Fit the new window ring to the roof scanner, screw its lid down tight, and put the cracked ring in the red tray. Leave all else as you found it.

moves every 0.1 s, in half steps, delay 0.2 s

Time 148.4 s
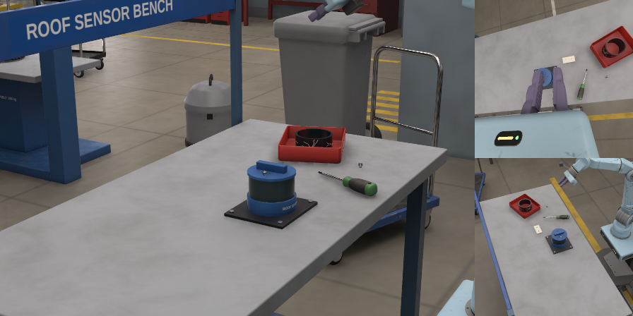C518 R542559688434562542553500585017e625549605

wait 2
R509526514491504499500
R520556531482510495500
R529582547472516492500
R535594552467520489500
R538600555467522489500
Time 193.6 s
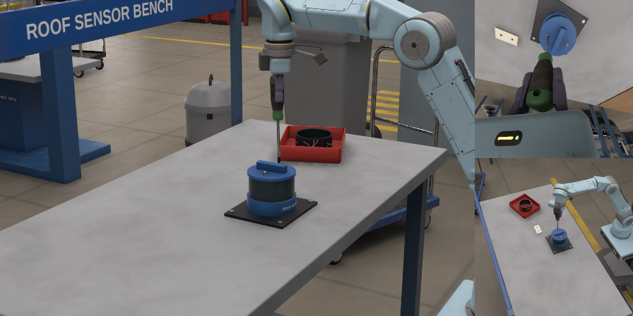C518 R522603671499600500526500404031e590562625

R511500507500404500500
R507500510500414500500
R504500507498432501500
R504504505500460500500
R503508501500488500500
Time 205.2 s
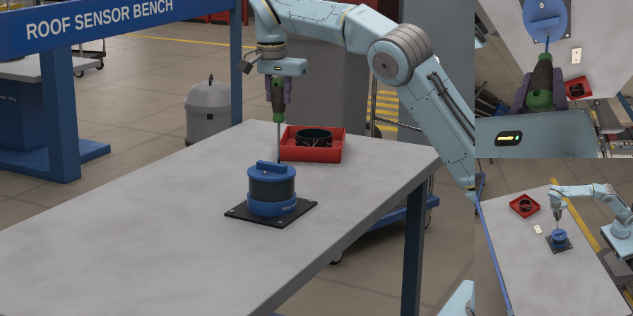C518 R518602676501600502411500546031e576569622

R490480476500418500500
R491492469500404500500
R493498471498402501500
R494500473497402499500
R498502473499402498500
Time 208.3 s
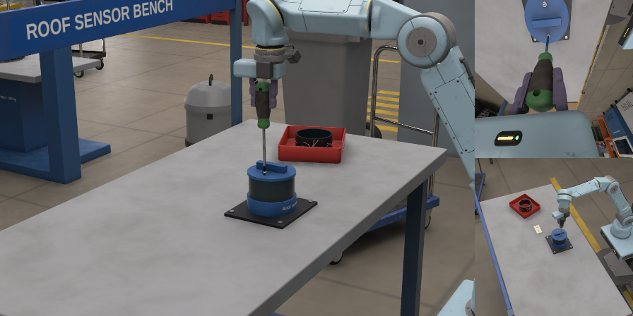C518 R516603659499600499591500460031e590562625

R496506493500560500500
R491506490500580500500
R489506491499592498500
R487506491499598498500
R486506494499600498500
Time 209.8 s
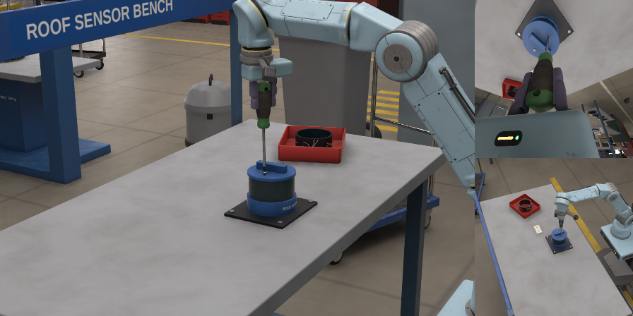C518 R509604661500600503401501485031e577567617

R502504512499612503500
R503504510499610503500e485508486
R507504508499614504500e486506483
R508504506499612504500e491504484
R510504505499612504500e493500483
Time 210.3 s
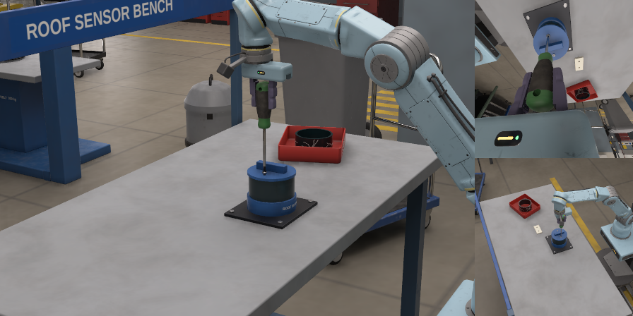C518 R510604664502600502431500572031e573570615

R511504503499612504500
R512504498501612504500
R508500498501592502500
R502490499501550502500
R496482501501498502500
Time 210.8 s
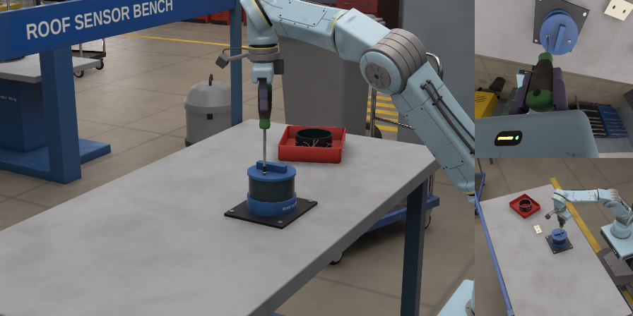C518 R514604665502600499534500594031e570571610

R492484500501442504500
R485496500498404501500
R485500498498390501500
R485500498500390500500
R487498493500390500500
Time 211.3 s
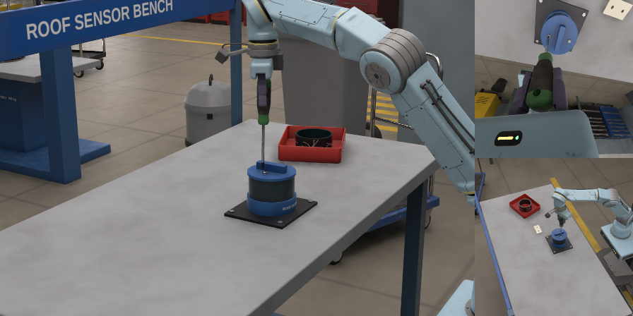C518 R512601665501600500489500599031e572570614

R486502490499390498500
R490502488499390498500
R493500485500390500500
R497498484500390500500
R499498484500390500500
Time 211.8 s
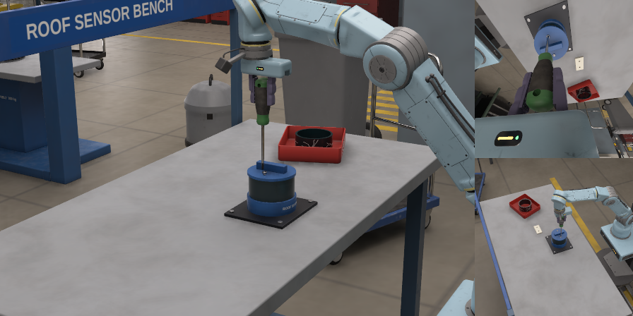C518 R509602662500600501405500530031e575569617

R502500487499390498500
R506500486499388498500
R509500487500390500500
R511500488498392501500
R514498491500394500500
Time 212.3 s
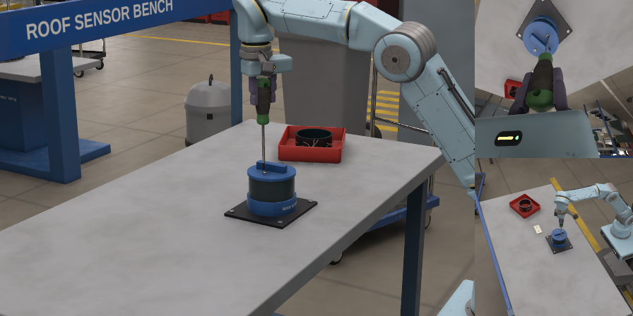C518 R509602658499600501421500439031e580566619

R513500496500394500500
R514500498500396500500
R513500502500398500500
R513498502500400500500
R514498506500402500500
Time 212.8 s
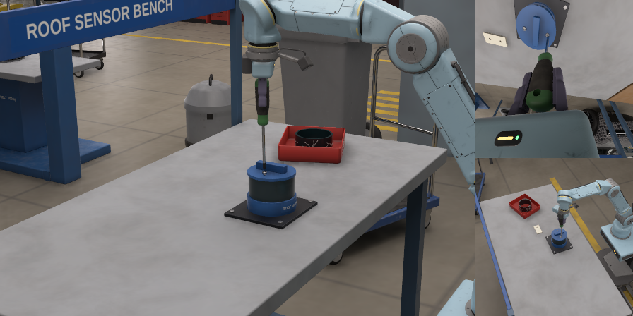C518 R513602657499600500510500400031e586563621

R513500509500402500500
R509500508500410500500
R504500507499422498500
R504502505499448498500
R501506504498478501500
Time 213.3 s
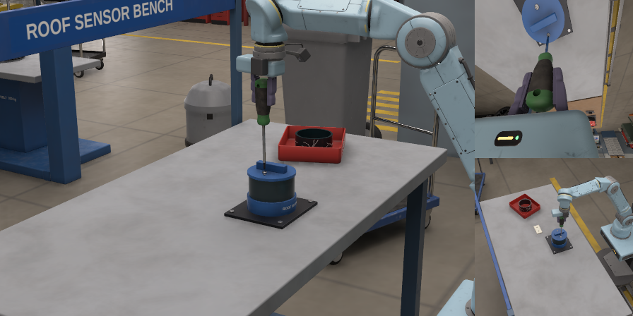C518 R516601659500600499587500451031e589563625

R503508501
R500514500
R500512500
R500506500500500500500
hold
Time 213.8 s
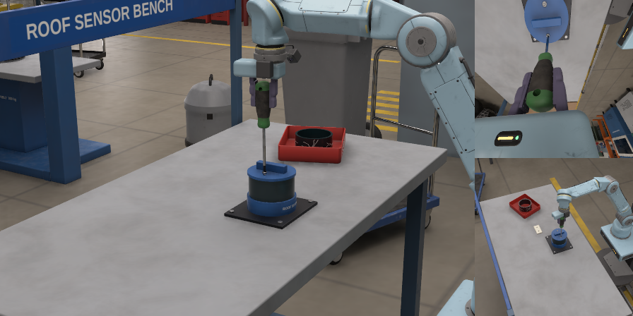C518 R516604659499600499592500460031e590562625

hold
R497506497500530500500
R494506494500560500500
R491508490500580500500
R489508491500592500500
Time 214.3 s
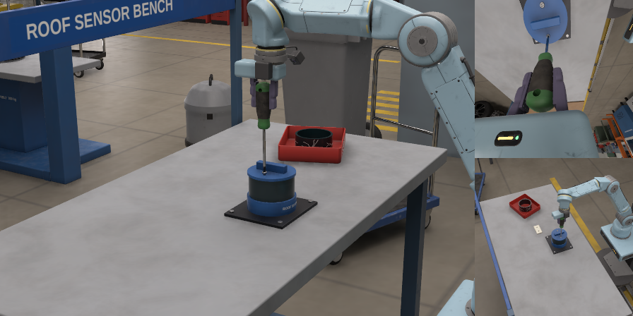C518 R516604658499600499576500435031e590562624

R487508493500598500500
R486506494497602499500
R484506496497604499500
R485506498497602499500
R485506500498602501500
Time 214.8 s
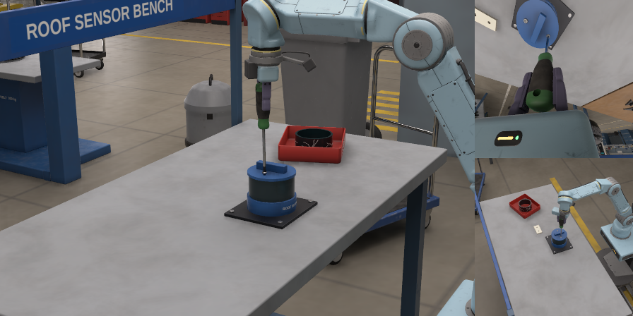C518 R513604657498600501502501400031e586563620

R486506502498606501500
R485506505498608501500
R488506508498608501500
R491506511496612501500
R493506513496612501500
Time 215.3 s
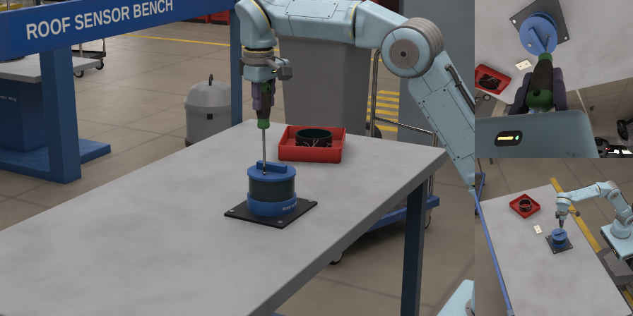C518 R510604659499600503417501444031e580566618

R493506513496614501500
R497506511499614503500e477512488
R502506512499612503500
R503506510499596503500
R502506506497568503500
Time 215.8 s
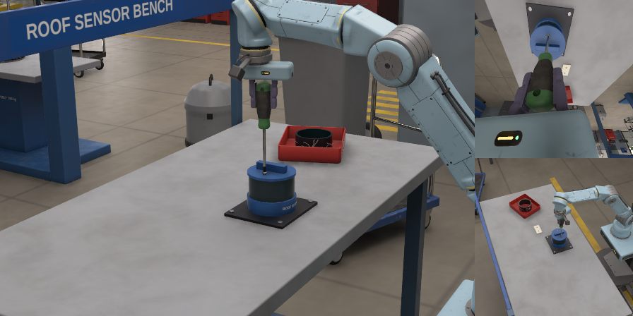C518 R510604663502600502414500552031e574569616

R501506502499548503500
R498506501499540503500
R499506503499538503500
R501506502499538503500
R503506501499550504500
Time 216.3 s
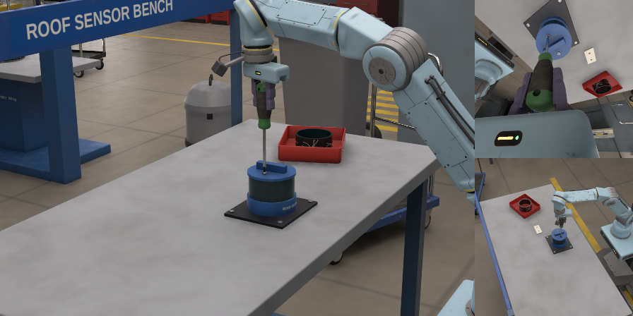C518 R511604664502600502441500581031e573570615

R507506502499580504500
R509506501499604503500
R510506499501612502500
R510504497501600502500
R504494499501560502500
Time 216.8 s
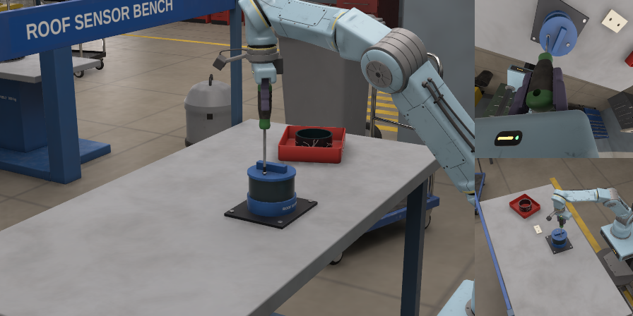C518 R514604665502600500523499597031e572570611

R498486501501512502500
R492486500499454504500
R488492502499408503500
R484500501500392500500
R484500496499390498500
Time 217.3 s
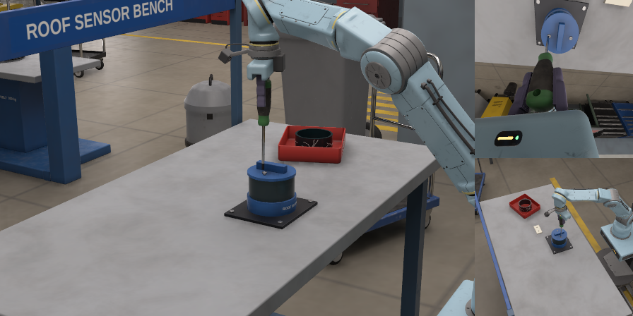C518 R512602665501600500493500600031e572570613

R487500493499392498500
R487500491500390500500
R490500486500388500500
R491500486500388500500
R496500487499390498500
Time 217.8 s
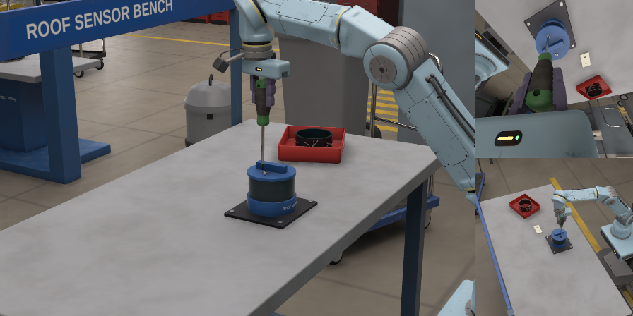C518 R509602663500600501415500552031e574569617

R500500485499390498500
R502500485498390501500
R505498484498390501500
R509500487500392500500
R511500488500394500500
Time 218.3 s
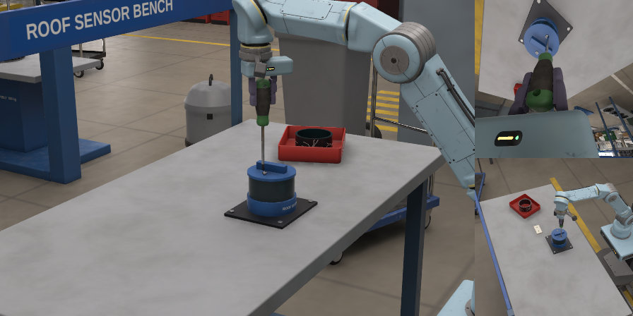C518 R509602659499600501413500451031e579566619

R512498492500392500500
R513498496500394500500
R514500498500396500500
R516500499500396500500
R515500502500398500500
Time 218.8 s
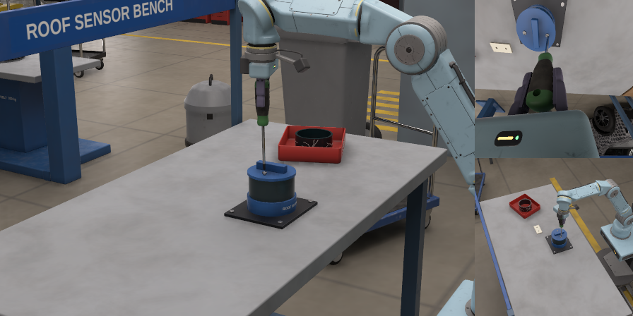C518 R512602657499600500495500400031e585563621

R513500507500400500500
R511498507500400500500
R509498508500408500500
R507500508500422500500
R504502507500442500500
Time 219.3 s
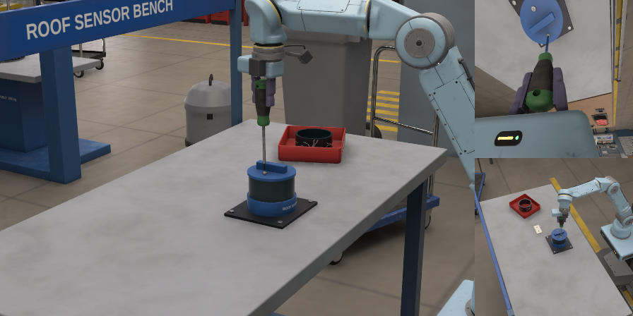C518 R516602658499600499578500437031e589562624

R503506503500472500500
R500508500
R500512500
R500514500500500500500
hold
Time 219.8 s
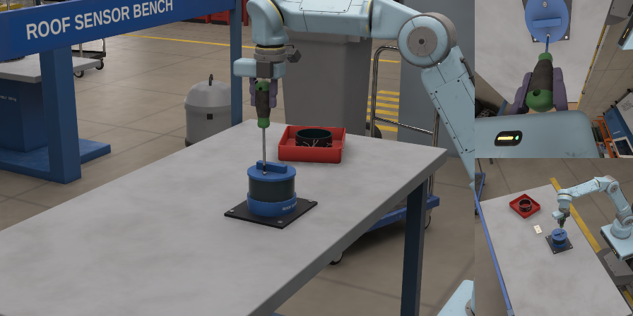C518 R516604659500600499591500460031e590562625

hold
R497508499497528499500
R494508495497560499500
R491508492499582498500
R489508491499594498500
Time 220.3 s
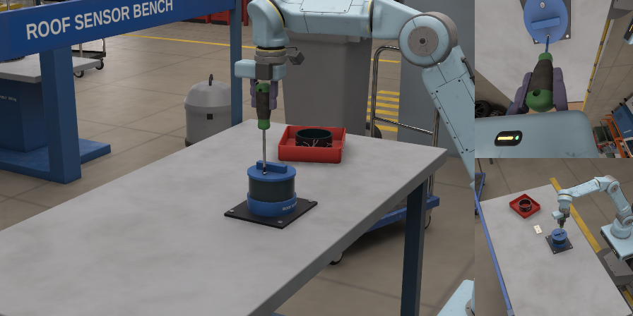C518 R516604658499600499576500435031e590562624

R489508491500598500500
R486508494499600498500
R484508496497602499500
R485508498497604499500
R485508500498604501500
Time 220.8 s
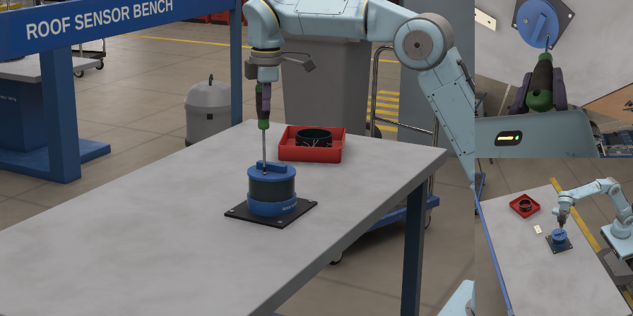C518 R513604657498600501493501400031e586563621

R486508502498606501500
R485508505498606501500
R488508508496610501500
R488508510496612501500
R491508513496614501500
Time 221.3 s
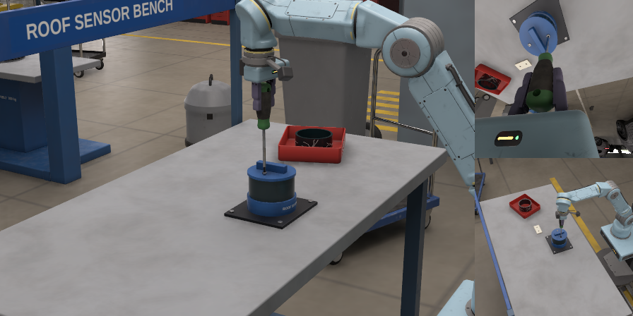C518 R510604659499600503418501443031e580566618

R493508513496612501500
R498508513499612503500
R502508512499614503500e483508486
R504508511499614503500
R505508509499614503500
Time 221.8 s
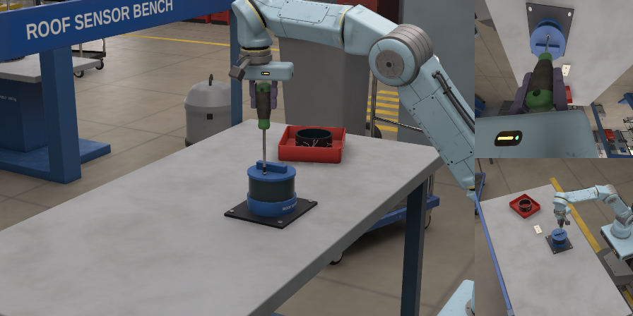C518 R509604663502600502410500544031e575569617

R507508508499614503500
R510508505499612504500
R511508503501612504500
R510508499501612502500
R508504500501600502500
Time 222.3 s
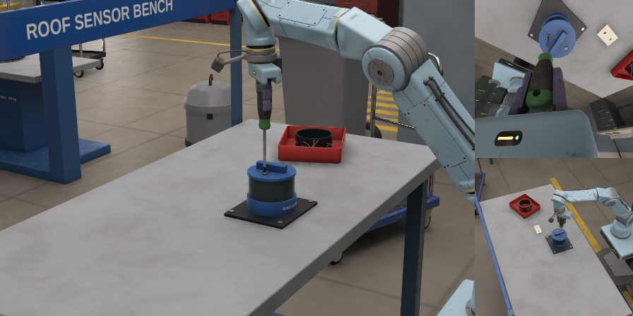C518 R513604665502600500495500600031e572570613

R504494499501556502500
R497486499501506502500
R490486501501448502500
R488494502501406502500
R485502500498392501500
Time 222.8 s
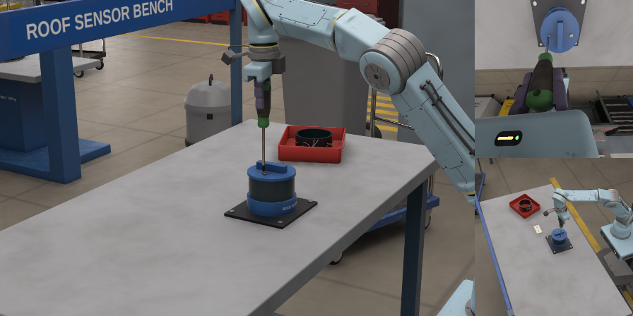C518 R513602665502600500522500598031e572570612

R484500496497390499500
R485500492500390500500
R488500489500390500500
R492498488500390500500
R492500488499390498500
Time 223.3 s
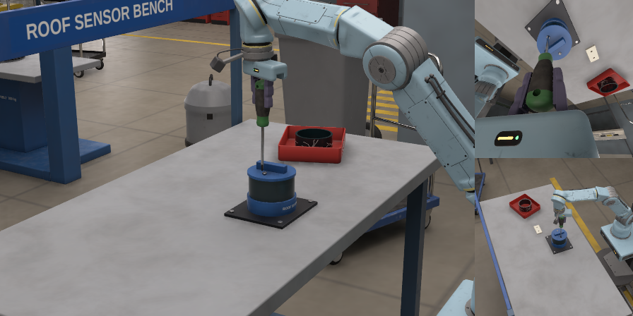C518 R510602663501600501426500567031e574569617

R495500485499390498500
R499500484498390501500
R504500484498390501500
R506498486500388500500
R509500487500392500500
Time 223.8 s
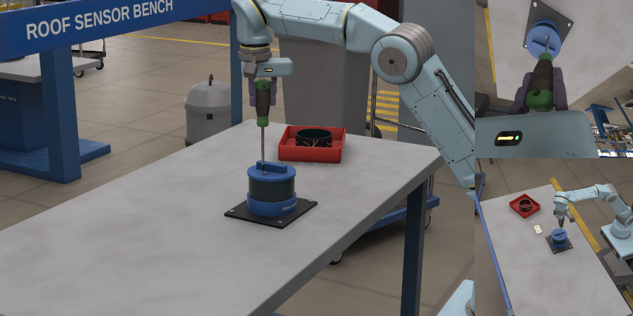C518 R509602659499600501405500469031e578567619

R512500490500392500500
R513498494500394500500
R513500496500396500500
R514500498500398500500
R515500500500400500500
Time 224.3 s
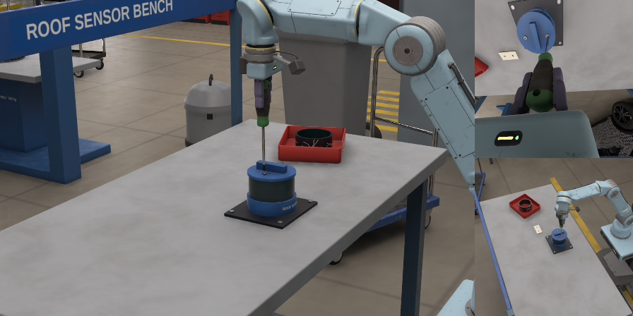C518 R512602657499600500486500401031e584564620

R513500502500400500500
R513498507500402500500
R511498507500402500500
R509500510500408500500
R507500508500420500500
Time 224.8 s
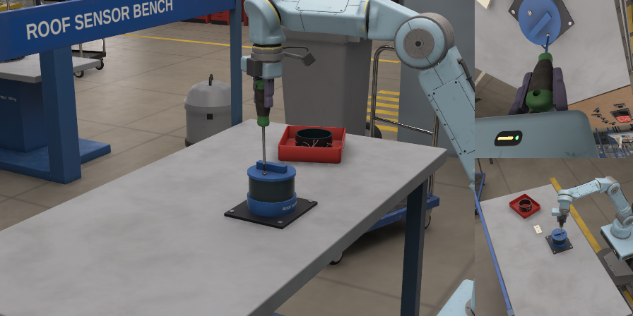C518 R515602658499600499566500425031e589562624

R504502507500442500500
R503506503500472500500
R502508499
R500512500
R500512500
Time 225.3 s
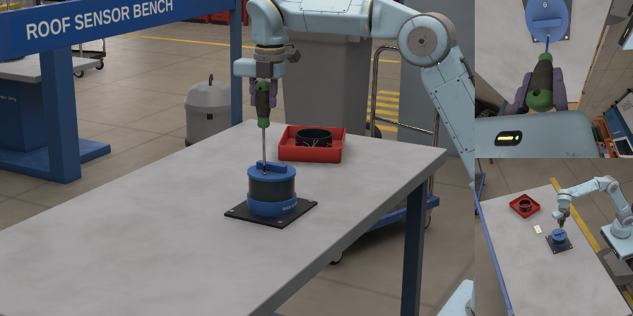C518 R516604659499600499592500460031e590562625

R500508500
hold
hold
R495508497497528499500
R494508494497560499500
R491508492500580500500
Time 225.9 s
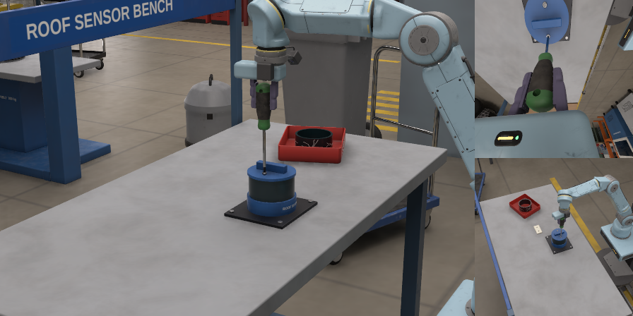C518 R516604659499600499588501452031e590562625

R489510491500592500500
R487508491499600498500
R486508494497602499500
R486508496498602501500
R485508498498604501500
